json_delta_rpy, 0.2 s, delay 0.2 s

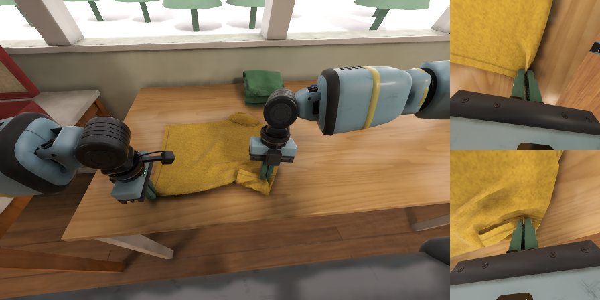R 438 -147 20, -25 4 -97, -16 -99 0, 3. L 413 185 15, 0 0 -100, -100 -1 0, 5. Base. Head -5 50. Camera 217 -7 417, 64 -6 -77, -9 -100 0

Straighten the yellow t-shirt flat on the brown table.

{"right": {"grip": 0.03}, "left": {"position": {"x": 0.4, "y": -0.3, "z": -0.1}, "rotation": {"roll": 0.0, "pitch": 0.0, "yaw": -0.3}, "grip": 0.05}}
